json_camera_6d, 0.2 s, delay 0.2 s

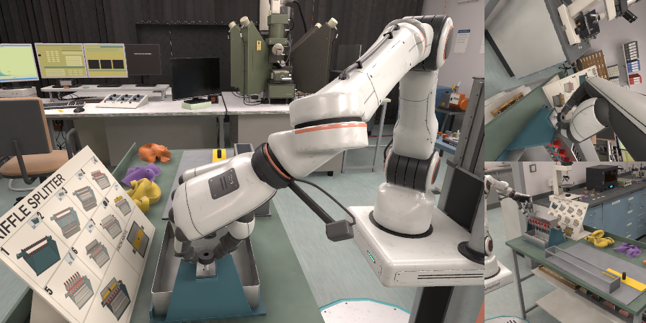R -59 151 518, -15 65 74, -96 9 -28, 9, tips 22 45 176, 22 88 179, 10 63 92, -14 60 82, -31 58 74. Base. Camera 509, 1 -94 -35
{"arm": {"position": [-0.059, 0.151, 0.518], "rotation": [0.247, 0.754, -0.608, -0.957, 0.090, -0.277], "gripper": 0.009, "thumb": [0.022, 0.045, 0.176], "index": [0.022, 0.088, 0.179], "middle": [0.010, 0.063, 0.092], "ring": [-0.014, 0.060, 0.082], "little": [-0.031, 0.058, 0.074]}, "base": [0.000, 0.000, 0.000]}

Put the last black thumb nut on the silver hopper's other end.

{"arm": {"position": [-0.059, 0.158, 0.521], "rotation": [0.248, 0.754, -0.609, -0.956, 0.090, -0.278], "gripper": 0.000, "thumb": [0.022, 0.052, 0.175], "index": [0.022, 0.081, 0.177], "middle": [0.009, 0.063, 0.092], "ring": [-0.014, 0.060, 0.082], "little": [-0.031, 0.059, 0.074]}, "base": [0.000, 0.000, 0.000]}
